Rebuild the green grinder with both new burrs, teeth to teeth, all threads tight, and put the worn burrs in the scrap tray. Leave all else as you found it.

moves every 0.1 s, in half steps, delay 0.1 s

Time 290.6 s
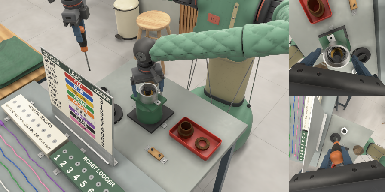C546 R435649467500600499517501599029e418632587 L493708454500600500403500477098e609617419

L505452460500524500460
L505482430500534500460
L505516407500538500460
L506536403500540500460
L506548401500544502460e505560472
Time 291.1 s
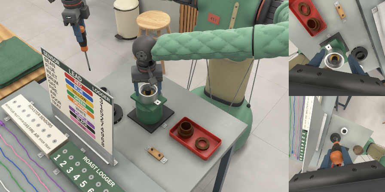C546 R435649467500600499517501599029e418632587 L493701441500600500400500500062e615620416

L507550408498544502500e501560476
L507554410498542502500e498564477
L508564416500542500500
L506574428500542500500
L506586438498544500500
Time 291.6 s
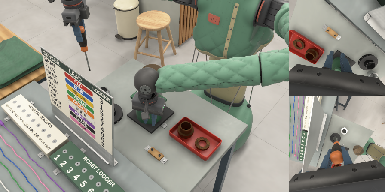C546 R435649467500600499517501599029e418632587 L494716416500600500408500538022e618634410

L504584458498538502500
L502570480500526502500
L503544496500512502500
L504520501
hold
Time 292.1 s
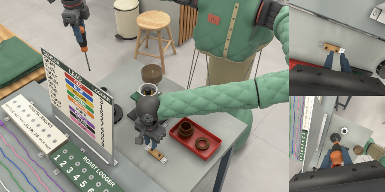C546 R435649467500600499517501599029e418632587 L494735407500600500422500562022e617647406

L502496500500500500500
hold
hold
hold
L504514501e482514501
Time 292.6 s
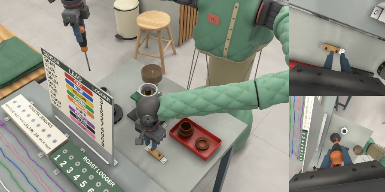C546 R435649467500600499517501599029e418632587 L494736407500600500422500563022e617648406

L504530501
L502534500
L502524500
L502512500
hold
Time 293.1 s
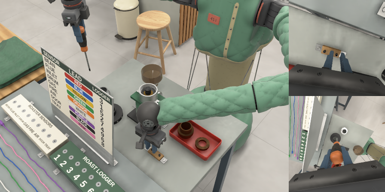C546 R435649467500600499517501599029e418632587 L494742407500600500422500563022e616650406

hold
L502496502500500500495
hold
L502498500
L504498501500500500495
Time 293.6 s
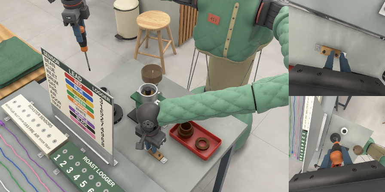C546 R435649467500600499517501599029e418632587 L494743407500600500422500563017e616650406

hold
L502496500500500500496
hold
L502496500500500500497
hold
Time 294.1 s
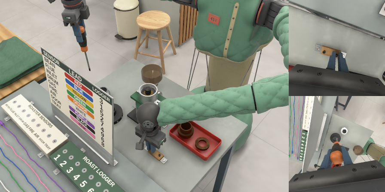C546 R435649467500600499517501599029e418632587 L494743407500600500422500563008e616650406

hold
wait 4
L502474500500502500500
L502448502500510500500
L500416510500530502500
L500400522500552502500
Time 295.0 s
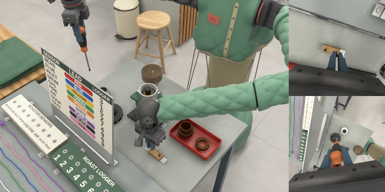C546 R435649467500600499517501599029e418632587 L494736407500600500426500567008e617648406

L496396540500562500500e490466510
L491404557500566500500
L486414575500566500500
L484424586500568500500
L484436593500566500500
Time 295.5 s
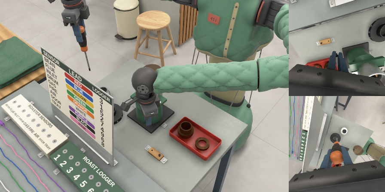C546 R435649467500600499517501599029e418632587 L491712421500600500474500596008e617638409

L483444599500566500500
L483452601500566500500e454488516
L481456602500566500500
L480460606500566500500
L483472603500564500500
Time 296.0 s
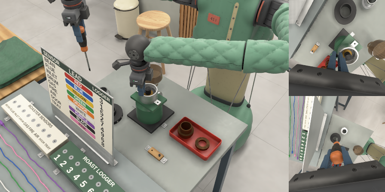C546 R435649467500600499517501599029e418632587 L486699446500600499533501594008e609632413

L485502589500560500500
L490530565502550498500
L496548534502530498500
L502548513500514500500e478532498
L504530501
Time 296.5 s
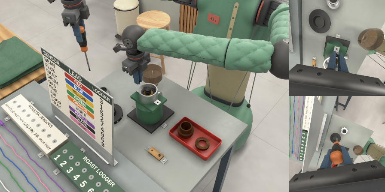C546 R435649467500600499517501599029e418632587 L483704463500600500569500573008e599636415

hold
L504496503
hold
L502498500
hold
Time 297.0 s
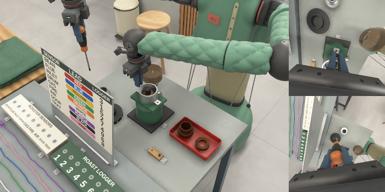C546 R435649467500600499517501599029e418632587 L483707464500600500569500572008e599637415

L502498498
hold
hold
hold
L502506500
L502516500
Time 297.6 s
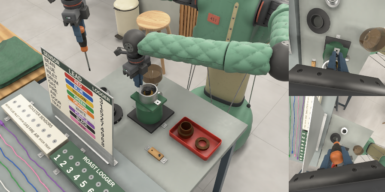C546 R435649467500600499517501599029e418632587 L483707463500600500569500572008e599637415

L502520502
L502518502
L504516501
L504514501
L502510500
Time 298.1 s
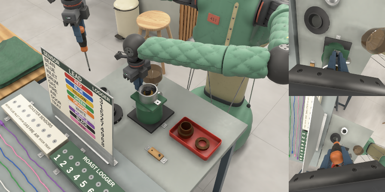C546 R435649467500600499517501599029e418632587 L483712463500600500569500572008e598640414

L502506502
L502504500
L502504500
hold
hold
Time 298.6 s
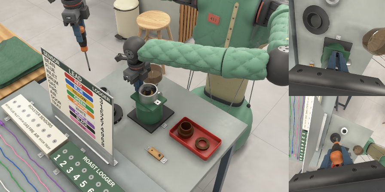C546 R435649467500600499517501599029e418632587 L483715463500600500569500572008e598641414

L502500500500500500514
hold
hold
hold
L504484501
L504464501
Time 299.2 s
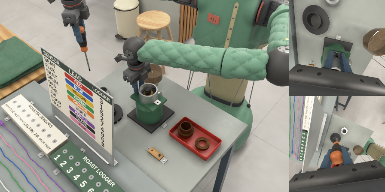C546 R435649467500600499517501599029e418632587 L483715463500600500569500572022e597642414

L504438499500494502500
L505416495500482502500e504466509
L510416478500466500500e513460508
L518434448500452500500e526470501
L527472422502440500500e538490491
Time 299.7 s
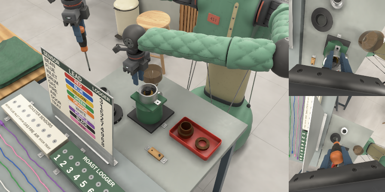C546 R435649467500600499517501599029e418632587 L483700461500600499560501580022e601633415

L532502404502434500500
L533524400500432500500
L531532402500432500500
L530538406500430500500
L530540408498432500500
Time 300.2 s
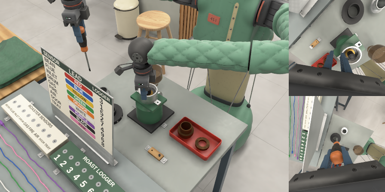C546 R435649467500600499517501599029e418632587 L490701438500600500505500600022e614632411

L532544408498432500500e523522488
L532548406500430500500e521524488
L531552410500432500500e514528488
L528560418498432500500
L524572425498430500500
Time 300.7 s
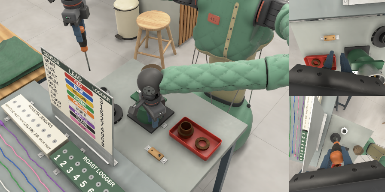C546 R435649467500600499517501599029e418632587 L497713414500600501446499584022e623636408

L519580441500432502500
L516578460500444502500
L510566479498462500500
L503544494498480500500
L502520502500492500500
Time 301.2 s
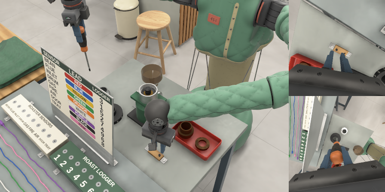C546 R435649467500600499517501599029e418632587 L501733399500600500410500545022e624645406

hold
hold
hold
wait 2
L502496502
hold
